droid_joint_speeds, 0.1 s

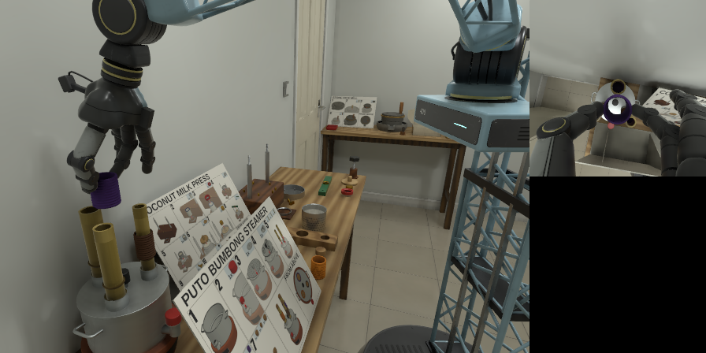R joints -56 68 -63 72 56 52 97, 900 346 411, 36 -7 -93, -19 -98 0, 44, tips 0 -35 175, 30 94 176, 0 32 177, -30 95 176. Torso joints 766. Base. Camera 581 897 605, 4 -94 -34, -100 -4 -1

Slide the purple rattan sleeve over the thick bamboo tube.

[0.16, 0.15, -0.04, -0.37, -0.10, 0.19, 0.24, 0.81, 0.000, 0.000, 0.000, 0.000, 0.000, 0.000, 0.000, 0.000, 0.000, 0.000, 0.000, 0.000, 0.000, 0.000, 0.000, 0.00]
